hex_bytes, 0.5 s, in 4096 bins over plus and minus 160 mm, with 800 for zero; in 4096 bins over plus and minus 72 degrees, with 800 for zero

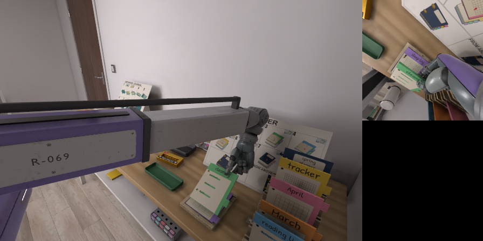R 169 399 473, -63 41 -66, 29 91 29, 0, tips 15 39 122, 23 54 121, 6 54 122, -8 29 64, -17 31 56. Base. Camera 517, 0 38 92, 100 -1 0

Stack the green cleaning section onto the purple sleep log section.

8648B186580281A82EFEE7F1800800809819806800800800800800800800800800800800800
